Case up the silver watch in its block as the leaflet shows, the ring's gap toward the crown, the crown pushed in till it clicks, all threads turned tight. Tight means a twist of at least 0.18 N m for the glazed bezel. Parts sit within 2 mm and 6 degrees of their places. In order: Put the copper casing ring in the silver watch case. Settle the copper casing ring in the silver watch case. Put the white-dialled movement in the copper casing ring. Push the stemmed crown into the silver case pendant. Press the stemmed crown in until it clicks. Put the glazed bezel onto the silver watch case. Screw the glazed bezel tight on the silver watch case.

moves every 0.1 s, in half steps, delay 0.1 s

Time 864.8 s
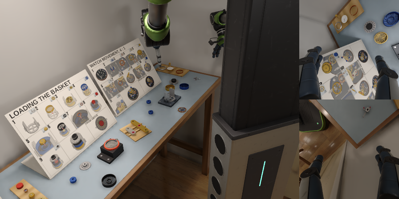C532 R593666609500600500471500596126t500425646i512574647m488574647e600580545 L498648606498588548529546416126t500575645i512426647m488426647e500586507

R501496496 L499498497
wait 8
R499498494t500501500i500499500m500499500 L500498493
R502504494505496503500t500509500i500491500m500491500 L501504481504500501500
R504514493509488508500t500512500i500488500m500488500 L502510458512500501500
R512524486514478514500t500511499i500489499m500489499 L504514418521500502500
R518530481521468519500t500510499i500490499m500490499 L506512379526500501500
R523532470526458522500t500511500i500489500m500489500 L511512344528500502500
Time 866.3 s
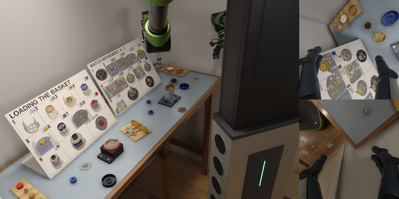C532 R593668609496600503466496594108t500437646i512562647m488562647e601584541 L498650601497585552528550418126t500575645i512426647m488426647e501593499

R528530458529450522500t500512500i500488500m500488500 L512512320525500502500
R534522448530446520500t500512500i500488499m500488499 L513512309519500501500
R542516441530442516500t500512495i500488494m500488494 L513512304514498500500
R549506434528440512500t500512489i500487488m500487488 L513510304
R555498429527438506500t500510490i500492493m500492493 L515508305
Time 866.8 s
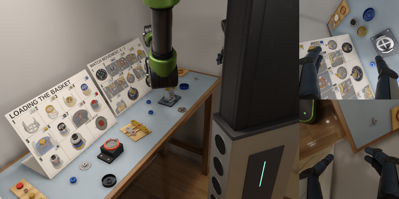C532 R598673603480597516442475578076t500453645i512546646m488546646e607600520 L500652571497577564528562427126t500575645i512426647m488426647e504609459

R560492425523440501500t500508499i500496500m500496500 L515504305
R564488422521442497500t500503494i500498495m500498495 L515504305497500501500
R567484422516444494500t500504498i500496498m500496498 L514508307493498500500
R567482422514446490500t500497498i500502498m500502498 L513514309487498498500
R567482425512448486500t500501499i500500499m500500499 L512524310479498498500
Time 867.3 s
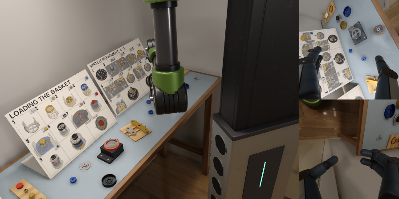C532 R611672587468592521416462539049t500467634i512533635m488533635e611608496 L503654529496576565529563428126t500575645i512426647m488426647e507607419

R567482425508452484500t500507497i500495498m500495498 L512532313475498498500
R569482426505454482500t500500499i500501500m500501500 L512542313471500497500
R569480429503456481500t500503498i500497499m500497499 L513548316468500498500
R569480429502458479500t500497500i500502500m500502500 L513554319466500497500
R568480430500460478500t500502499i500498499m500498499 L513558319463498497500
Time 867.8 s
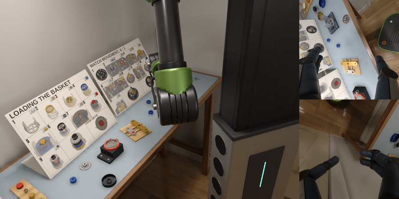C532 R624669572471594515405470506046t500469632i512532634m488532634e611610480 L506661491497586551530550419126t500575645i512426647m488426647e510594391

R568478430498462474500t500505497i500496498m500496498 L513560319461498498500
R568476430496462473500t500505498i500497499m500497499 L515558320459498497500
R567474429495464472500t500496499i500502498m500502498 L515554320459498497500
R564472430492466473500t500493501i500504499m500504499 L516548318459498497500e525444452
R561472435491468474500 L516538328462500496500e497448455
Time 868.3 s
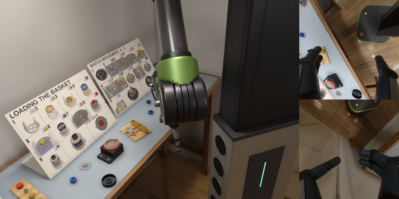C532 R639664558483598508403485480040t500472630i512529633m488529633e608610468 L509673454498596527532527409126t500575645i512426647m488426647e512581376

R554474440490472476500 L515528341465500495500e482452459
R543478454492478480500 L511518375471500497500
R529484467494486484500 L508510409479498498500
R517490482497492491500 L504506447487498498500
R508496491 L503502473493500500500
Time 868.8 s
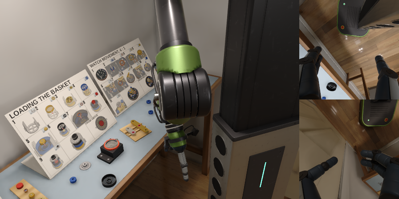C532 R649659547498600500407498463050t500466631i512533632m488533632e604609460 L511679425500600506533505406126t500575645i512426647m488426647e511572369

hold
hold
hold
hold
hold
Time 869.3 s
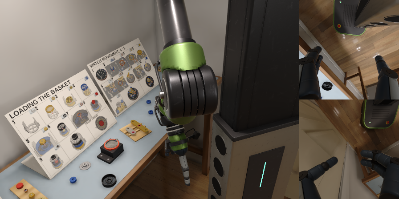C532 R650659546500600500408500462050t500466631i512533632m488533632e604608459 L512679421500600502533502406126t500575645i512426647m488426647e514571368

B501500504
B505499513
L499500502 B509499524
B512499534
B515498543
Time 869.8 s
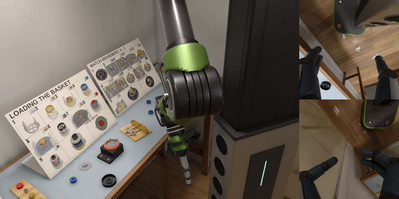C532 R646659550500600500409500458050t500466631i512533632m488533632e603608462 L512679421500600503536503407126t500575645i512426647m488426647e516571368

B519498552
B522498560
B524498566
B525497571
B526498575
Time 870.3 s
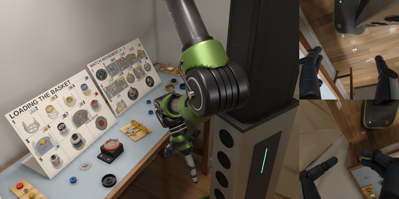C532 R619659576500600500420500440050t500466631i512533632m488533632e595608480 L515679421500600503555502416126t500575645i512426647m488426647e529571370

B528498578
B528498579
B528497579
B527498576
B526498572
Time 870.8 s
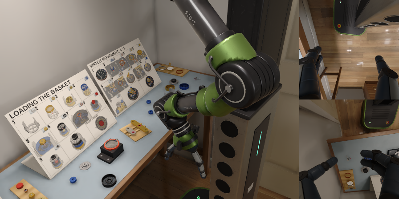C532 R573659601500600499441500419050t500466631i512533632m488533632e578608502 L519679423499600502577502436126t500575645i512426647m488426647e547571378

B524498568
B522498562
B519498554
B516498545
B513498536
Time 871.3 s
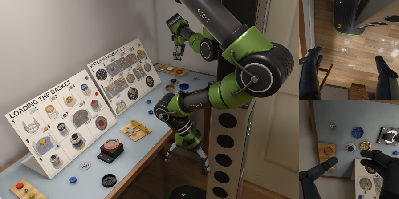C532 R529659611500600499462500407050t500466631i512533632m488533632e559608516 L521679424499600502590502457126t500575645i512426647m488426647e560571388

B509499526
B505499515
hold
hold
R509506513 B500500500
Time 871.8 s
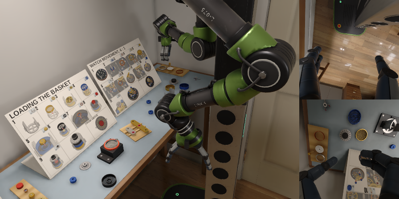C532 R514659611500600499470500404050t500466631i512533632m488533632e552608520 L522679425498600502594502465126t500575645i512426647m488426647e564571392

R517514530
R531528561
R545542588
R558554609
R565560618502502500500
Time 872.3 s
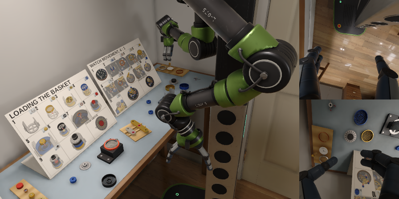C532 R519663619500600499471499404050t500466631i512533632m488533632e548609524 L522679425498600502594502465126t500575645i512426647m488426647e564571392

R564562614
R557560599
R541552570502502500500
R525542544
R512526521
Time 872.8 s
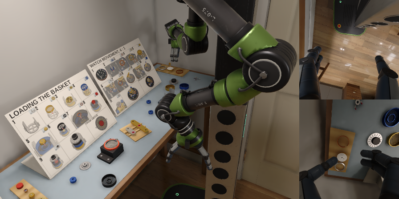C532 R530675640500600499470499405050t500466631i512533632m488533632e542610539 L522679425498600502594502465126t500575645i512426647m488426647e564571392

hold
hold
R500502500
hold
hold
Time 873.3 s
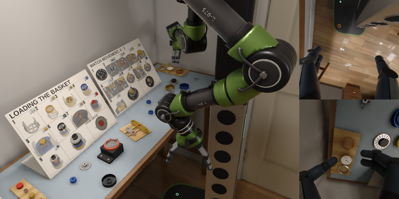C532 R532678643500600500469500405050t500466631i512533632m488533632e542610542 L522679425498600502594502465126t500575645i512426647m488426647e564571392

hold
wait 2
R504508498
R508520497
R512536497
R514548497
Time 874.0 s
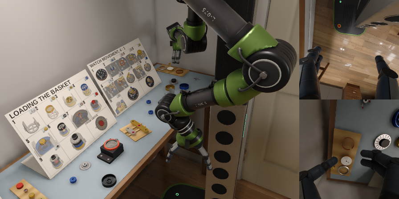C532 R532679643500600500469500405050t500466631i512533632m488533632e542610542 L522679425498600502594502465126t500575645i512426647m488426647e564571392

R514558499
R512560499
R508554497
R504544498
R500536498
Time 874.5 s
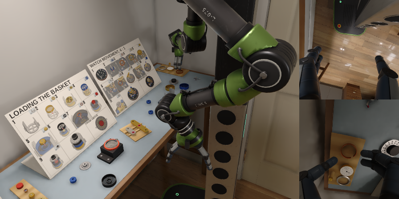C532 R535690642500600500469500405050t500466631i512533632m488533632e541610544 L522679425498600502594502465126t500575645i512426647m488426647e564571392

R500532500
R500526500
R500518500
hold
hold
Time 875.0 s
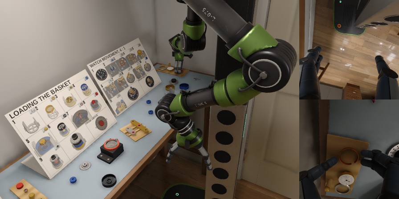C532 R535696642500600500469500405050t500466631i512533632m488533632e541610546 L522679425498600502594502465126t500575645i512426647m488426647e564571392

hold
hold
Rt500504499i500496499m500496499
Rt500512499i500488499m500488499
hold
Rt500506499i500495499m500495499
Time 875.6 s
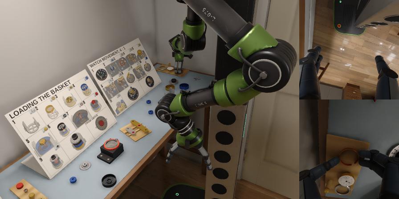C532 R535697642500600500469500405036t500473630i512526631m488526631e541610546 L522679425498600502594502465126t500575645i512426647m488426647e564571392

R500502498t500503498i500498498m500497498
Rt500509494i500494496m500493496
Rt500514492i500490495m500490495
hold
Ri500489496m500489495
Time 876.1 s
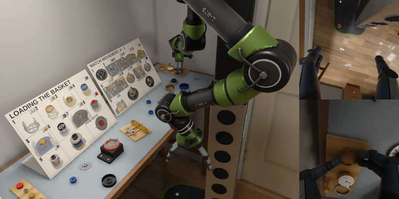C532 R535697642500600500469500405034t500474629i512525631m488526631e541610546 L522679425498600502594502465126t500575645i512426647m488426647e564571392

Rt500514493
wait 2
R498480498502500500500
R498456498504504500500
R491414489512514501500
R479382474521524504500
R450380441527534507500
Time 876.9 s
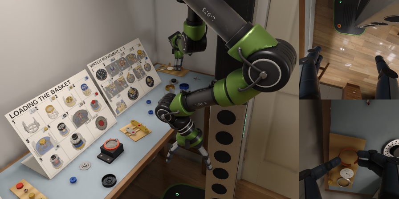C532 R534689642500600504465503406034t500474629i512525631m488526631e542610543 L522679425498600502594502465126t500575645i512426647m488426647e564571392

R420398408528542513500
R397432380526548519500
R385458365523550526500
R385476359519552532500
R387486357514554539500
